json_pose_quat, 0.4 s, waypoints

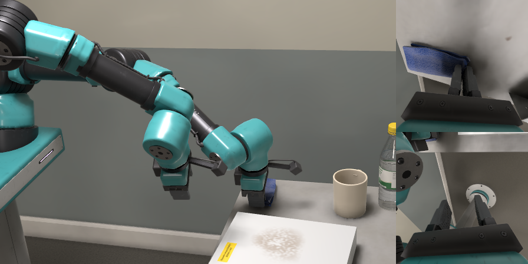R 683 -163 904, -7 49 -87, 14 -86 -50, 50. L 810 11 769, -1 18 -98, 6 -98 -18, 8. Camera 1155 -1371 1643, -30 85 -43, 95 29 -8
{"right": {"position": [0.683, -0.163, 0.904], "rotation": [0.258, -0.963, -0.077, 0.016], "gripper": 0.050}, "left": {"position": [0.810, 0.011, 0.769], "rotation": [0.092, -0.995, -0.028, 0.003], "gripper": 0.008}}

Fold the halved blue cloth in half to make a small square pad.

{"left": {"position": [0.811, 0.017, 0.786], "rotation": [-0.026, -0.999, -0.028, 0.000], "gripper": 0.003}}
